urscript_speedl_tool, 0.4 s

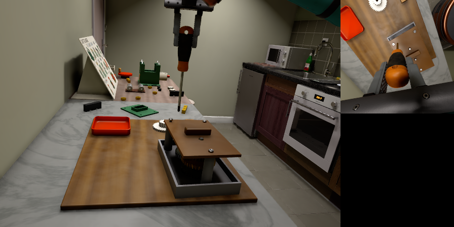R 39 19 608, 1 100 2, 100 -1 -8, 33. Camera 334, 3 32 95, 100 -9 0

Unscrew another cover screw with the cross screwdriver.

speedl(in_tool([0.024, 0.046, 0.000, -0.04, 0.00, 2.00]), a=5)
rq_move(200)
